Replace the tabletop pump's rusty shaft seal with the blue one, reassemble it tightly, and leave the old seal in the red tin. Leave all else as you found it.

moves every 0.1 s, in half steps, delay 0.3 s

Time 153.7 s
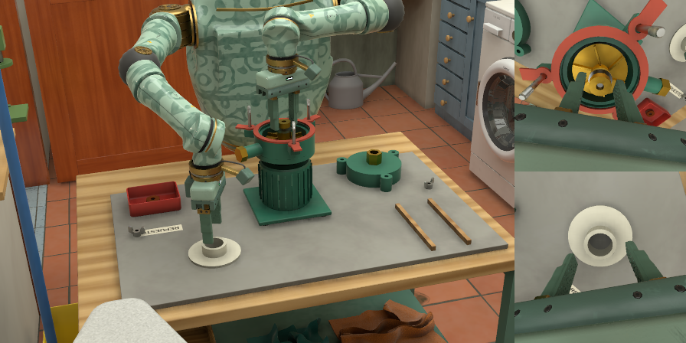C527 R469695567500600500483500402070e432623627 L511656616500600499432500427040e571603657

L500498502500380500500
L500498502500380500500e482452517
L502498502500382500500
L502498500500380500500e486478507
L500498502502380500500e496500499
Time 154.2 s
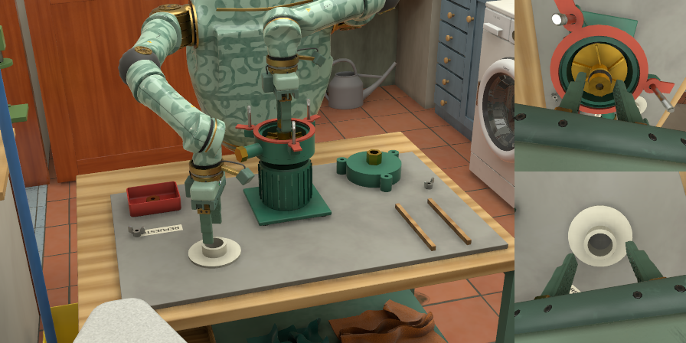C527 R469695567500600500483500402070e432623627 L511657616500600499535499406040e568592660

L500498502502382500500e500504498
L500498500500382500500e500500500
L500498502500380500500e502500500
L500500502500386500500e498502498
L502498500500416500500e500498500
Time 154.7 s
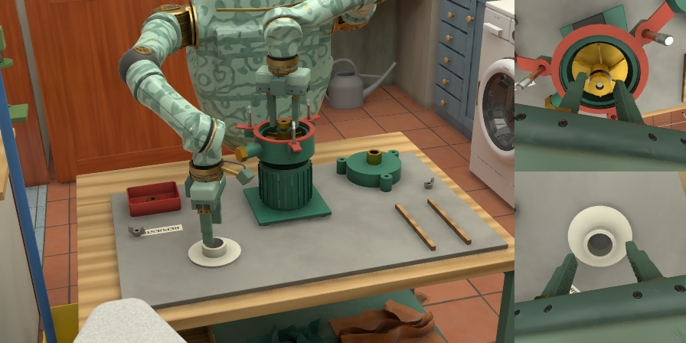C527 R470695567500600500483500402070e432623627 L511656616500600500600500491040e566589661

L502498500500448500460e500502498
L500498502500476500500
hold
hold
L500500502500508500500
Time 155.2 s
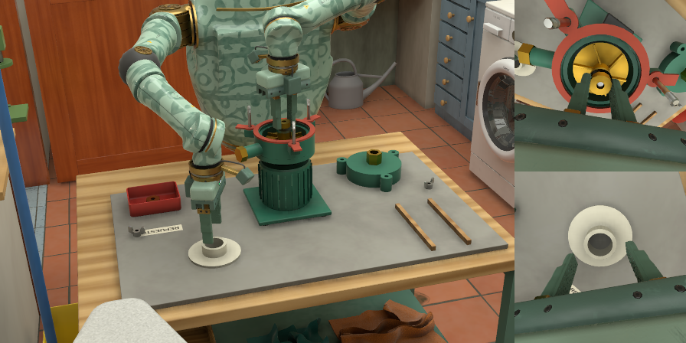C527 R469695567500600500483500402070e432623627 L511656616500600500584500555027e566589661

L500500502500550500500
L500500502500596500500
L500500502500616500500
L499500504500620500500
L501500504500620500500
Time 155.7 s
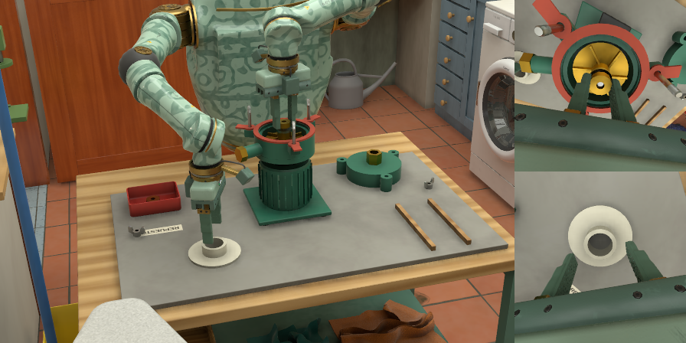C527 R469695567500600500483500402070e432623627 L511656616500600500597500522027e568593660

L501500504500622500500
L502500502500620502500
L502500502500620502500
L502500502500622502500
L502500502500622502500
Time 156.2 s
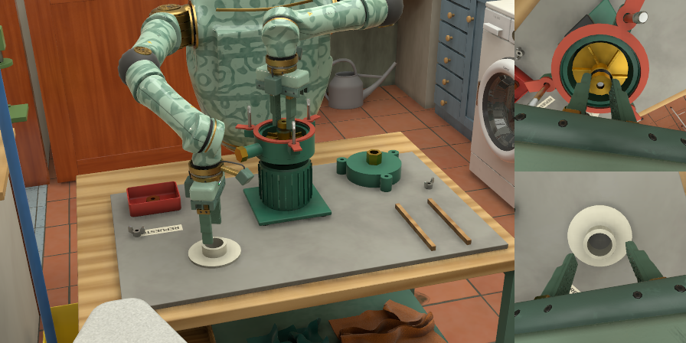C527 R469695567500600500483500402070e432623627 L511656616501600500563499423027e571604656

L502500502500620502500
L502500502500620500500
L502500500500620502500
L502500500500620502500
L500500500500620502500
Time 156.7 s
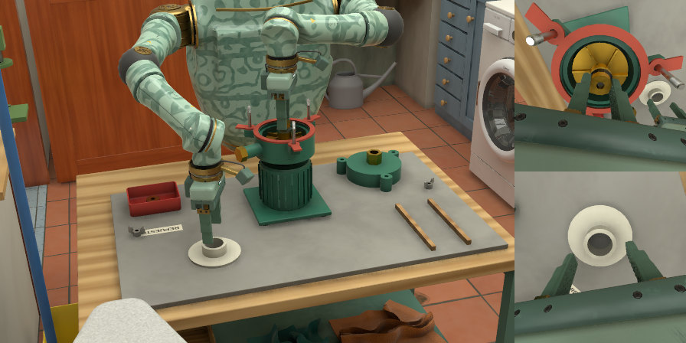C527 R469695567500600500483500402070e432623627 L511656616500600500457500410027e570615655

L500500500500620502500
L500500500500618502500e494520499
L500500500500618502500e500504500
L500500500500620502500e502502500
L498500500500620502500e502502500
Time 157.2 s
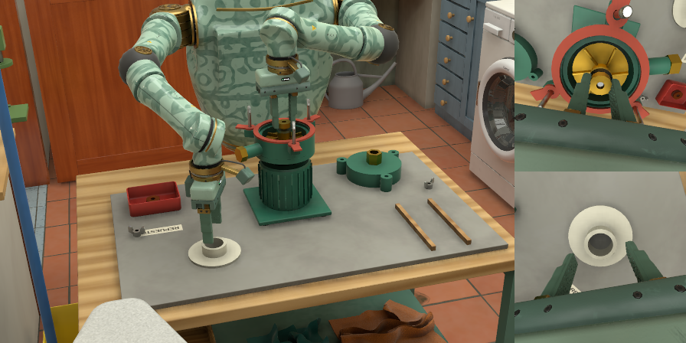C527 R470695567500600500483500402070e432623627 L512657616501600500400501498027e568624654

L498500500500620502500e500504500
L498500500502618502500e498504500
L498500502502620502500
L498500502502616502500
L498498502502600502500
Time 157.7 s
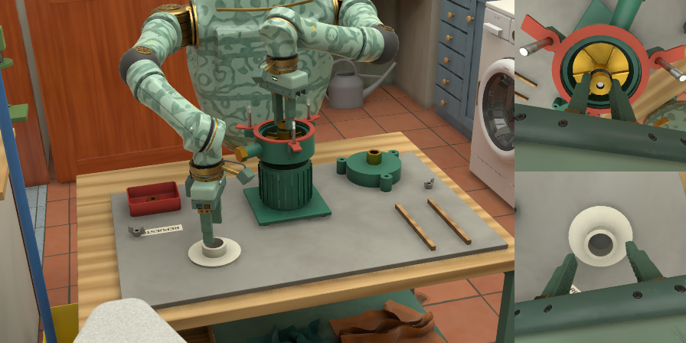C527 R470695567500600500483500402070e432623627 L512657616501600499455501589027e568624654

L496498501502576502500
L496498501502542502500
hold
hold
L497498503502500502513
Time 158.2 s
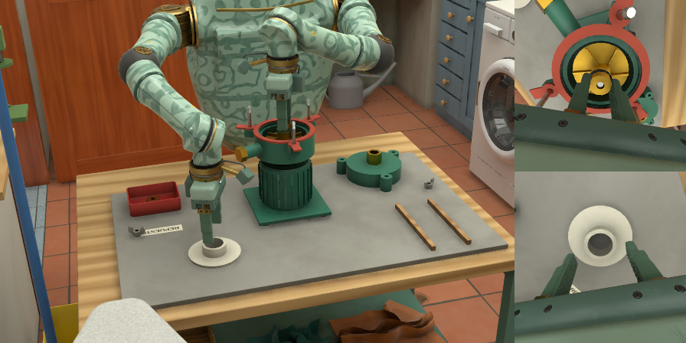C527 R470695567500600500483500402070e432623627 L512657616501600499531500595027e565630654

L497498503502492500500
L498498502502450500500
L500498502500406500500
L502500500500386500500
L500500502500384500500
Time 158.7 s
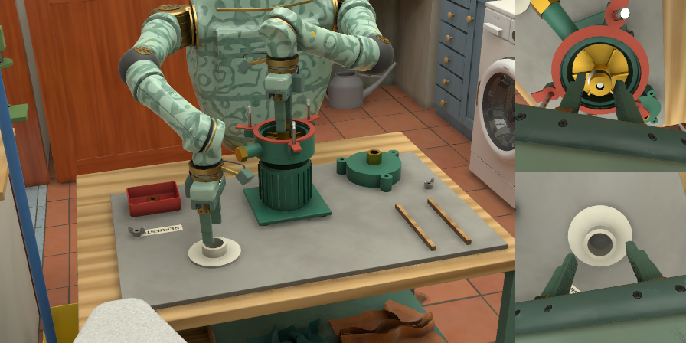C527 R469695567500600500483500402070e432623627 L511657616500600500518500598040e566628654

L500498502500384500500
L500498502500384500500
L500498500500384500500
L500498500500382500500
L500498502500384500500
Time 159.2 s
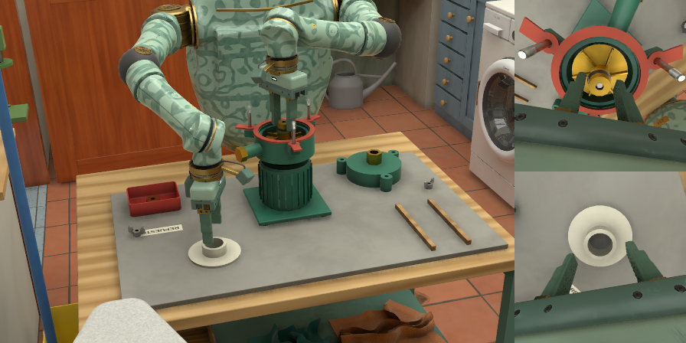C527 R469695567500600500483500402070e432623627 L511657616500600500422500563040e570618655

L502498502500384500500
L502498502500384500500
L500498502500384500500
L500498500500384500500
L500498500502390500500
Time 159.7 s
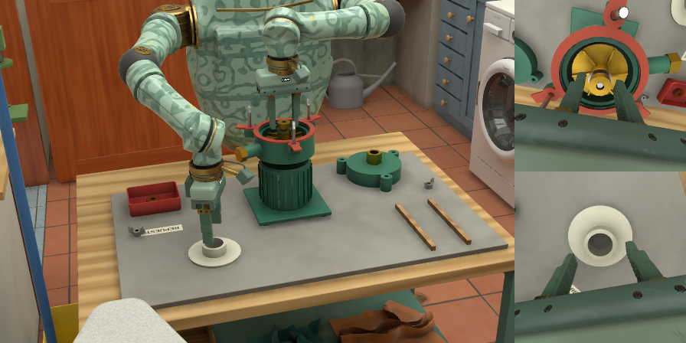C527 R470695567500600500483500402070e432623627 L511657616500600499409499459040e571606656

L500498500500422500500
L500500502500458498460
hold
L500498502500498500500
hold
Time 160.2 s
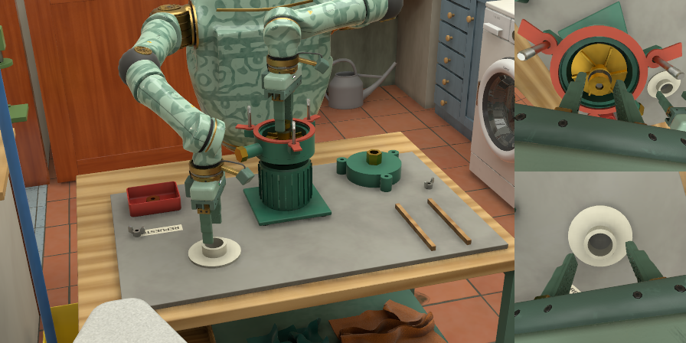C527 R470695567500600500483500402070e432623627 L511657616500600499465499407040e570599658

R500504500 L500498502500508500500
R500528500 L500498502500548500500
R500552500 L500498502500594502500
R502546502 L500498502500614502500
R502526502 L500498502500616502500
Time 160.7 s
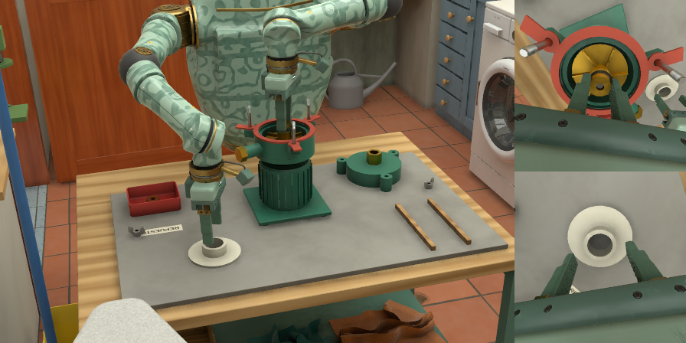C527 R469697567500600500483500402070e433625627 L511657616500600500455500411027e570600658

R500512502 L500498502500618502500
R500506500498500500460 L500498502500618502500
R500502502500500500460 L500498502500618502500
R500498502500500500460 L500498502502616502500
R500498502500500500490 L500498502502616502500
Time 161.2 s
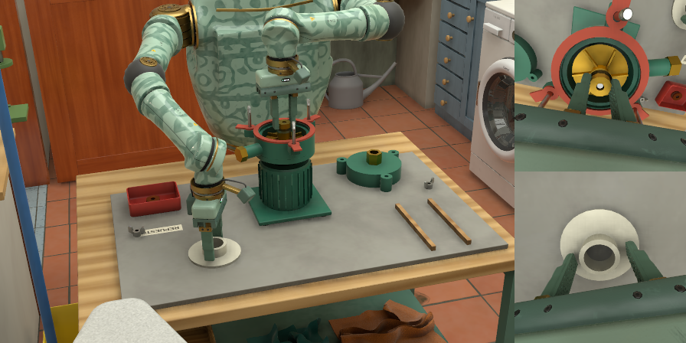C527 R470705567500600500483500402055e434629627 L511657616500600499400500499027e571612655

R502498502500500500490 L500498502502616502500
R502498502500500500490 L500498502502618502500
L500498502502616502500
L500498502502616502500
L500498502502612502500
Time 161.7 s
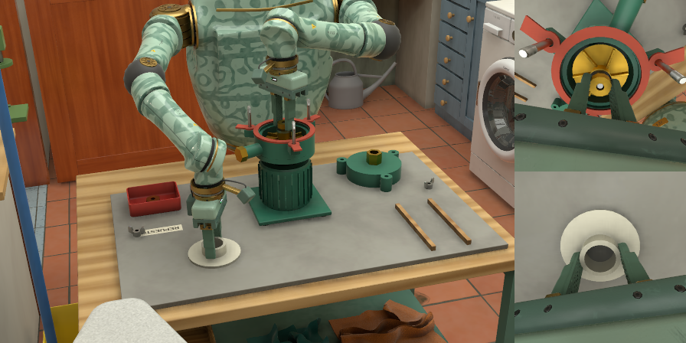C527 R470705567500600500483500402050e435629627 L511657616501600499453501588027e569623654

L500498502502580502500
L500498502500544500500
L500498502500520500500
hold
hold
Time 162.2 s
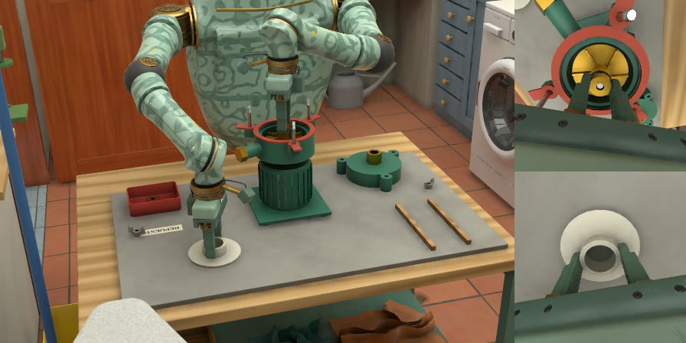C527 R470705567500600500483500401050e435629627 L511657616500600500530500595027e566630654

L500498502500504500521
hold
hold
hold
R500476502 L502480502500494500500
R500436502 L505444503500480500500
